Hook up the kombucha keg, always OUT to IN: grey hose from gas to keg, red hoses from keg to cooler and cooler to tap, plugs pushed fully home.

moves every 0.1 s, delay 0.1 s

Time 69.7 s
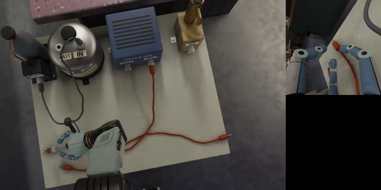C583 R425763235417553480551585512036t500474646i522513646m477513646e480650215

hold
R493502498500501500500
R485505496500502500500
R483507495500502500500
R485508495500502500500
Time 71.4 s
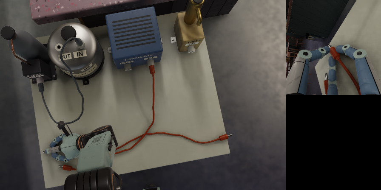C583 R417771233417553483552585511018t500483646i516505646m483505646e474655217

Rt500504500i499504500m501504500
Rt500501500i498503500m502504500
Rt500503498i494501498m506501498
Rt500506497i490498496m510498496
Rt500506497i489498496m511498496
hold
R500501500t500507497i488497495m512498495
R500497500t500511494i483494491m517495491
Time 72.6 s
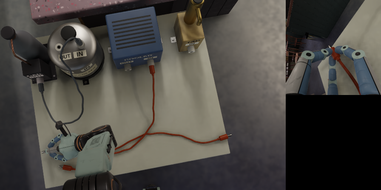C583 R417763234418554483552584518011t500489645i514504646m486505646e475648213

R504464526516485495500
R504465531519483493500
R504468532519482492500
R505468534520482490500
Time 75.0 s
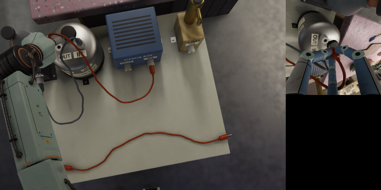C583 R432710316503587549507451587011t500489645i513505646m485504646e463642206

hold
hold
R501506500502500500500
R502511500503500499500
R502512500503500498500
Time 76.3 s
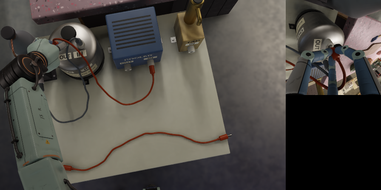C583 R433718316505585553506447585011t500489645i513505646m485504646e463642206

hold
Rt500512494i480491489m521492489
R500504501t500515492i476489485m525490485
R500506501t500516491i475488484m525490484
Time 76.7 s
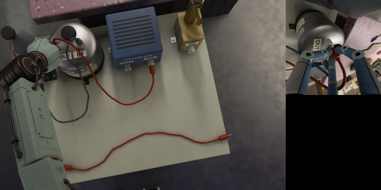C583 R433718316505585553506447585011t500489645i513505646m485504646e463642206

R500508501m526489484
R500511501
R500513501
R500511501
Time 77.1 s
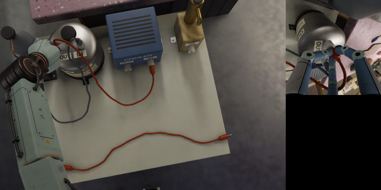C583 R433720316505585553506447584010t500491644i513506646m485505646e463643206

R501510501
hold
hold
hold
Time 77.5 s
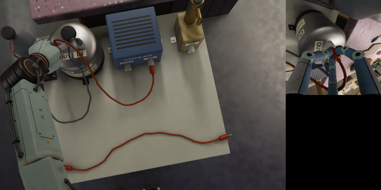C583 R433721316505584553506446584010t500491644i513506646m485505646e463643206

R500505501t500511493i478489486m523490486
R500501500t500502498i489495494m513496494
R500496500t500491501i502502499m500503499
R500493500t500487503i506505501m495506501
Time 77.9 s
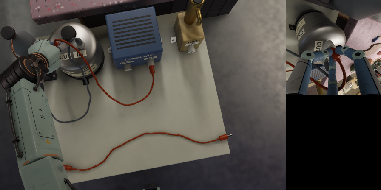C583 R433720316505585553506447585013t500488644i514506646m485505646e463642206

R500492501500500501500t500487503i507507501m495507501
R501493502t500493502m496508501
R501497503t500498500i502502500
R501499504t500506499i496498500m504500500
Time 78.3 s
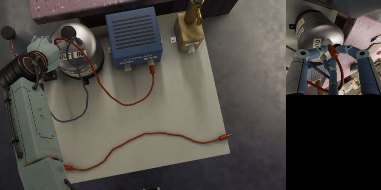C583 R433718316504585553507447585030t500477647i520512647m481512647e463642206

R501501502t500506500i496497500m504497500
Rt500505500
R500501500t500499500i496497500m504497500
R500502500i496498500m504497500
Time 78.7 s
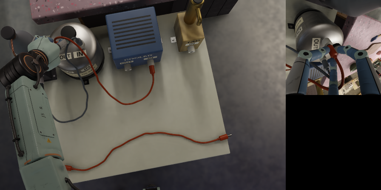C583 R434718317504585553507447585021t500482647i517509647m484510647e463643206

Ri496498500m500499500
Ri496498500
Rt500505498i493496497m508495496
Rt500517492i480489487m522487486
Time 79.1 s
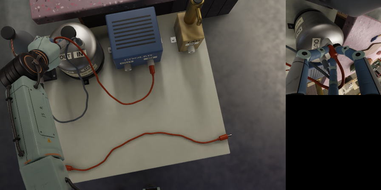C583 R434718317504585553507447585018t500481646i513507647m485508647e463643206

Rt500526486i470483475m533481475
R500500500499500499500t500519490i476487482m526485482
R500501500499500498500
R499503501499500498500
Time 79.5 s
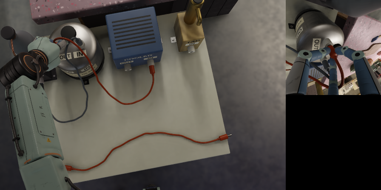C583 R433718317505585552506448585013t500484645i512506645m487507646e463643207

R499506501499500497500t500519490i475486482m527485481
R499509501499500497500t500522487i472484478m530483477
R499512501t500524486i469483475m532481474
R500514501t500524485i468482473m534480472
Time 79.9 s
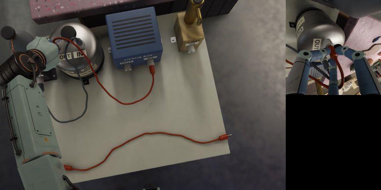C583 R433719317508585551505448585013t500485644i511507645m487508646e461645207

R501515501500500501500
R501515501
R500514502497500499500
R499514503496500497500
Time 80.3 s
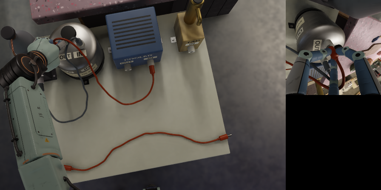C583 R433720317507585551505448585012t500487643i511508645m488509646e462645208

hold
hold
R500510502
R500506501
R500503501
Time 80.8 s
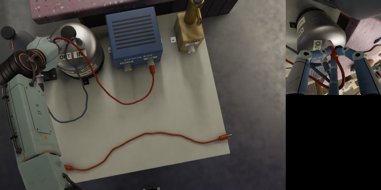C583 R433720317509586550504450586012t500487643i511508645m488509646e461647208

R500500501
R500498501t500522487i469481473m533479472
R500497501t500515491i477486482m525484481
Rt500502498i494496495m507495494
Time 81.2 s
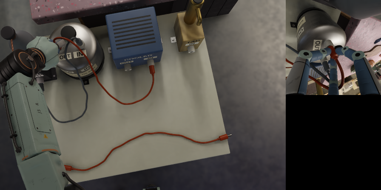C583 R433720317509587549504450587013t500485644i512507645m487508646e461647208

Rt500492502i507504501m494503500
R500497500t500491502i509506501m492505500
Rt500492503i510507502m491506501
Rt500495501i506504501m492505501
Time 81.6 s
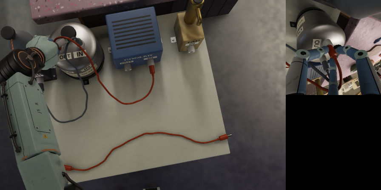C583 R433719317509586549504450587026t500477646i518510646m482510646e461647208

Rt500499500i502501500m494504501
Rt500501500
Rt500499500i501500500m496503500
R500497497t500499500
R500493494
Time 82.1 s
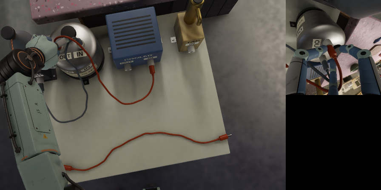C583 R433719317509586550504450587035t500475647i521512646m477513647e461647208

R502486487499499501500
R504480479499499502500m499502501
R515480473499503506500m500501501
R527487469498508512500m501500500
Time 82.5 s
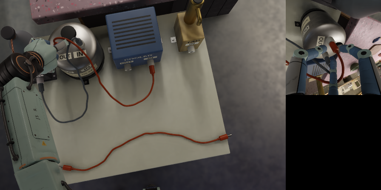C583 R434713311507587549505451587038t500474647i522513647m475515647e465635201

R537495469499512516500m502498500
R542501471500515518500m502498500
R544504472501517518500m502498500
R544506472502519517500
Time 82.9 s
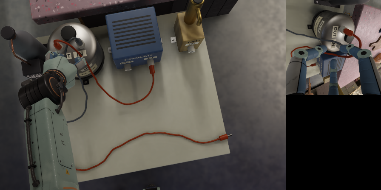C583 R450711297495587549533455583037t500474647i522513647m476514647e477621188

R543508473503520515500
R545510474503521513500
R546511474503522512500
R547512473504523511500
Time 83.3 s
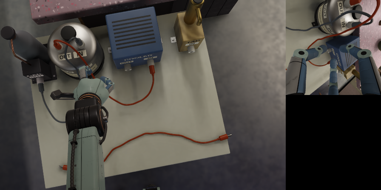C583 R466714287491583555561461569036t500474647i522513647m477513647e483615180

R546514474504522509500
R546515475504522508500
R539513480503519506500
R530510485502514503500
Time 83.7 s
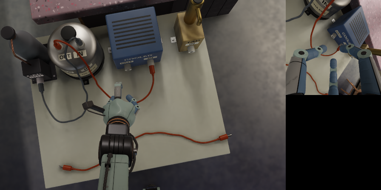C583 R488720275500578563587469538036t500474647i522513647m477513647e488610173

R524508489502511501500
R521507490502510501500
R522508490502511501500
R530513485503515501500
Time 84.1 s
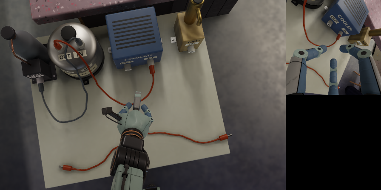C583 R497723271507576565593471524036t500474647i522513647m477513647e489610172

R540517480504520502500
R546520477504523501500
R546521478504523499500
R545522479504523498500
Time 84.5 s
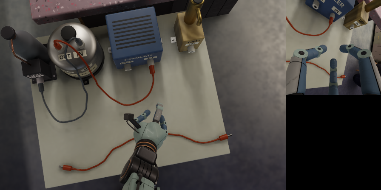C583 R516730261526572564596473492036t500474647i522513647m477513647e492612176

R544522480504523497500
R544524480504523495500
R545525481503523493500
R543526482503522492500
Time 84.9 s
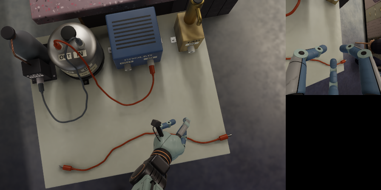C583 R536740252550567555586470459036t500474647i522513647m477513647e496619187

R543529482502522491500
R543531484502520490500
R541532486501518490500
R535531489500515492500
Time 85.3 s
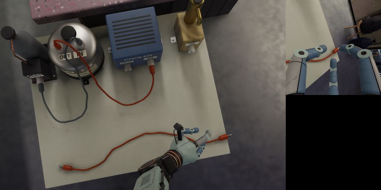C583 R555752244572557539565462434036t500474647i522513647m477513647e502633203

R527528493499510495500
R517520497499505498500
R509514499499503499500
R503507500
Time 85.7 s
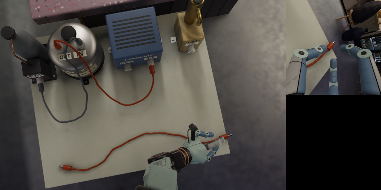C583 R566761241580553528554458427036t500474647i522513647m477513647e506642210

R500503501
hold
hold
R507503502
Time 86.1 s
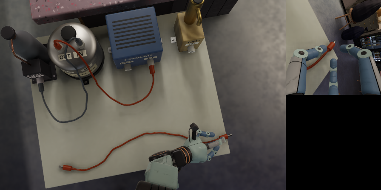C583 R567763241581553527553457427036t500474647i522513647m477513647e507644211

R515506504
R518508504501500501500
R515508504
R511508502
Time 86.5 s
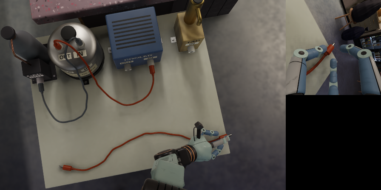C583 R572765242580553527553458426036t500474647i522513647m477513647e510647212

R507508502
R503508501
R501506500t500505500i496498500m505497500
R500505500
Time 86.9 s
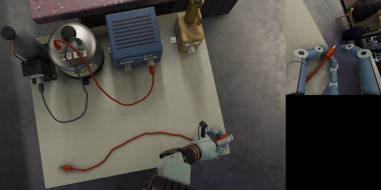C583 R575769243580553528553458426035t500475646i522513647m478514647e513650213

R500506500t500504500i495498500m504496500
R500506500t500504501i495498500m504496500
R500506499t500503501i496498500m503496500
R500506498t500497501i496497500m499498500
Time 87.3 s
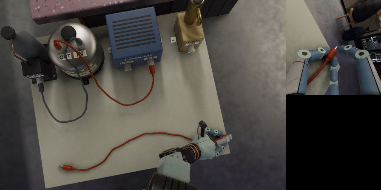C583 R575770243580553528553458426021t500484646i517510647m485511647e513652214

R501506498i496497500
Ri496497500
Ri495497500
Ri495497500
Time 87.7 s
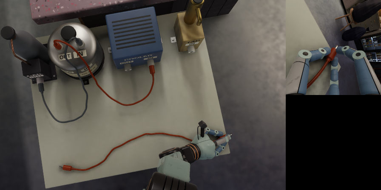C583 R575770243580552528553458426017t500484645i513507647m486512646e513652214

Ri495497500
Rt500499501i497498498m501496499
Rt500502500i493496495m505493497
Rt500503499i491495494m507492496
hold
R500504498t500504499i489494494m508492496
R500500498t500507497i486492491m511490493
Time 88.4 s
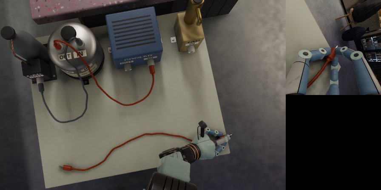C583 R575770243580552528553458426014t500484644i511506647m487511646e513652214

R500494499500500500500i485492491
R499484501502498500500t500508496
R497475505503494500500t500505498i493497497m508493496
R495477511503488501500i494497497
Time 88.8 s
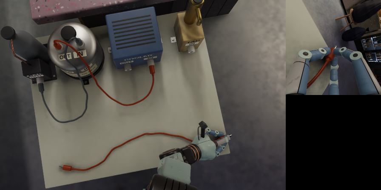C583 R575767243580552529554459426012t500484645i508504645m487510646e513649212

R492485518502483503500
R490491521502480504500t500506497m508493495
R489494523502478504500t500507497i493497496m509493495
R488498524502478504500t500508496i492496495m510492494
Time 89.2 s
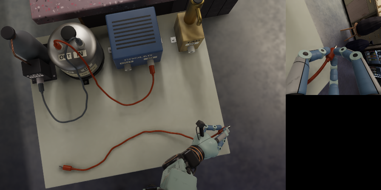C583 R571760252567554552573464442012t500483645i508504646m487510646e516641206

R488499526502478504500t500509496i490495494m511491493
R487499529502478503500t500510495m512490492
R487500530502478503500
R487501532502477502500
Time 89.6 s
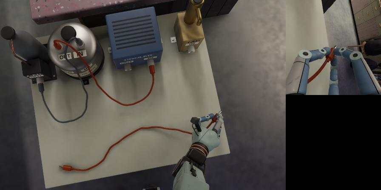C583 R565759264545555571589469467012t500484645i508504646m487510646e520641204

R487502532501477501500
R487502532501477500500
R487502532501477499500
R487502533501477498500
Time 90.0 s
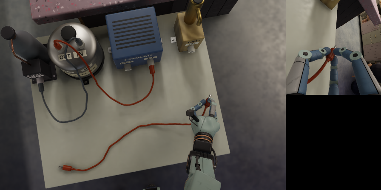C583 R558760278518554582595470498012t500484645i508504646m487510646e525645205

R488502534500477496500
R488502536501478495500
R487502538502479494500
R488502537503484494500
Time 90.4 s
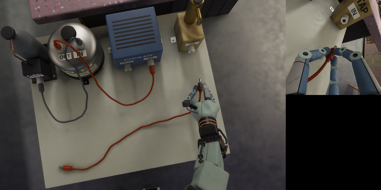C583 R553760291497553585590465525012t500484645i508504646m487510646e528650208

R491501532504490496500t499510495i491495495m511490493
R494500523503494498500
R497500514502497499500
R498500507t499508496i494496496m509491494
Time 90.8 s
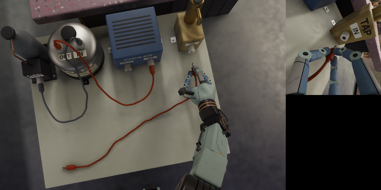C583 R549761306485550585582458539012t500484645i508504646m487510646e528658212

R499500502501500500500t499507497i497497498m507492496
Rt499507497
Rt499507497
Rt499507497m507492495
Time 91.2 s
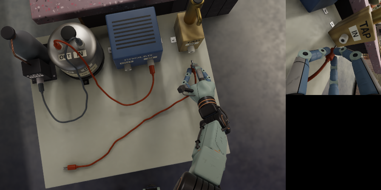C583 R548761307485549586582457539012t500483645i509504646m487509646e528659212

R500500501
R500498505
R500496509501499500500
R501495511501498500500
